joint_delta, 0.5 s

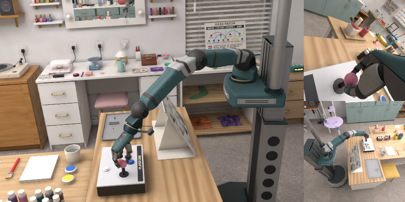R joints -41 72 50 21 0, 630 518 118, 0 0 -100, 75 66 0, 16, tips 13 25 125, 17 68 125, 7 44 69. Torso joints 726. Base. Camera 365 1611 899, 11 -91 -41, -99 -9 -5

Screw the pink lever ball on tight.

R500499502501500508t498495500i502505499m500500499 B500500500
